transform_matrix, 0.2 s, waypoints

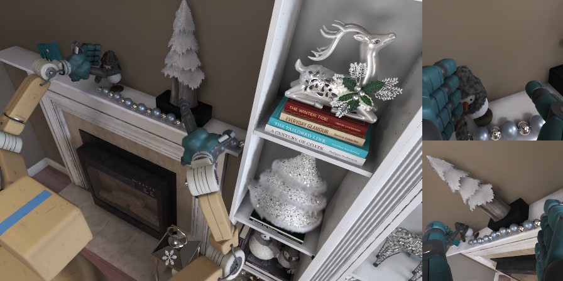R 579 -1 1545, 74 67 -8, 38 -52 -76, 156, tips 0 -96 181, 43 93 184, 14 93 184, -14 93 184, -43 93 184. L 638 646 1521, 98 4 -22, 0 -98 -21, 113, tips 0 70 181, 43 -69 184, 14 -69 184, -14 -69 184, -43 -69 184. Camera 13 -455 2107, 61 44 -66, 63 -77 8
right matrix: 0.551 0.383 0.742 0.579 -0.536 -0.519 0.666 -0.001 0.640 -0.764 -0.080 1.545; gripper: 0.156; thumb: 0.000 -0.096 0.181; index: 0.043 0.093 0.184; middle: 0.014 0.093 0.184; ring: -0.014 0.093 0.184; little: -0.043 0.093 0.184
left matrix: 0.219 -0.004 0.976 0.638 -0.210 -0.977 0.043 0.646 0.953 -0.214 -0.215 1.521; gripper: 0.113; thumb: 0.000 0.070 0.181; index: 0.043 -0.069 0.184; middle: 0.014 -0.069 0.184; ring: -0.014 -0.069 0.184; little: -0.043 -0.069 0.184

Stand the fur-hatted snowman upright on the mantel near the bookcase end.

right matrix: 0.550 0.382 0.742 0.579 -0.536 -0.519 0.665 -0.001 0.640 -0.764 -0.081 1.545; little: -0.043 0.093 0.183
left matrix: 0.220 0.022 0.975 0.637 -0.213 -0.975 0.070 0.689 0.952 -0.223 -0.210 1.492; gripper: 0.114; thumb: 0.000 0.071 0.181; index: 0.043 -0.068 0.183; middle: 0.014 -0.068 0.183; ring: -0.014 -0.068 0.183; little: -0.043 -0.068 0.183
